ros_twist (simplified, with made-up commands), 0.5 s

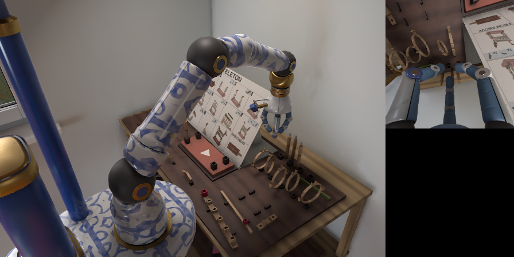R 604 -1 196, 0 1 -100, 78 63 0, 24, tips 0 -20 146, 17 10 147, -18 10 147. Base. Camera -136 -531 833, 48 66 -57, 78 -62 -6

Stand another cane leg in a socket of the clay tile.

twist: {linear: {x: 0.135, y: -0.108, z: -0.042}, angular: {x: -0.01, y: 0.01, z: 0.18}}
gripper: {position: 0.025}
thumb: {thumb_x: 0.000, thumb_y: 0.000, thumb_z: 0.000}
index: {index_x: 0.000, index_y: 0.000, index_z: 0.000}
middle: {middle_x: 0.000, middle_y: 0.000, middle_z: 0.000}
cmd_vel: {linear: {x: 0.000, y: 0.000}, angular: {z: 0.000}}
